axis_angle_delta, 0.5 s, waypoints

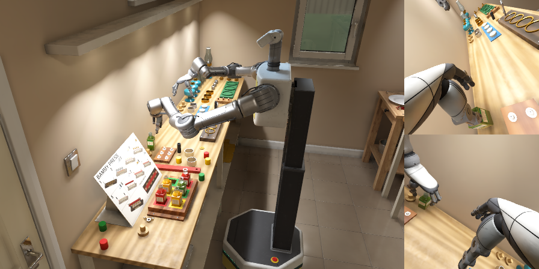R 626 -254 1148, 0 0 -100, 100 0 0, 104, tips 9 -10 133, 25 112 135, 7 113 135, -11 113 131. L 736 -45 985, 9 2 -100, -24 97 0, 66, tips 12 -10 134, 26 -91 136, 7 -92 135, -11 -43 71. Base. Camera 52 1642 1915, 20 -86 -48, -97 -23 0

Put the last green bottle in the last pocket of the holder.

right position: 0.0 0.1 0.0; rotation: -0.86 -0.51 -0.03 0.1
left position: 0.0 0.1 0.0; thumb: 0.0 0.0 0.0; index: 0.0 0.0 0.0; ring: 0.0 0.0 -0.1
base: 1.0 -2.8 1.1
